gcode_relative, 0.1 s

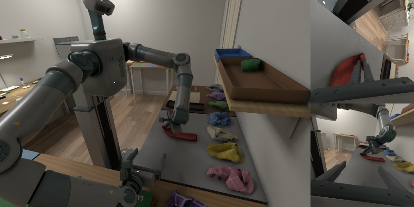R 401 -303 854, 0 97 -24, 100 0 -1, 125. L 423 9 797, -37 61 -70, -37 60 71, 10. Camera 591 -769 1377, -27 85 -46, 96 28 -5

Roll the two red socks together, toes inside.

T2 G91 G1 X0.4 Y-0.3 Z-0.4 A-3.0 B-1.8 C0.0 S17.1
